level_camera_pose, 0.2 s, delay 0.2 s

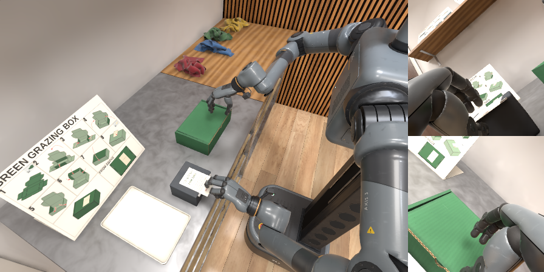R 63 617 700, -5 100 -2, -97 -5 26, 49, tips 17 13 124, 26 79 125, 6 78 124, -15 79 121. L 29 672 357, -73 59 35, 52 81 -27, 26, tips 17 -25 124, 25 -68 124, 6 -68 124, -13 -40 66. Base. Camera 1555, 0 75 67, 100 1 0
R516654425495600498403495526049t500500500i500500500m500500500r500500500 L507668339427559535552581473026t500500500i500500500m500500500r500500500 B500500500

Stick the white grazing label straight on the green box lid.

R517654434484599495401484498036t500506500i500492500m500492500r500492500 L504668341427559535552581473026
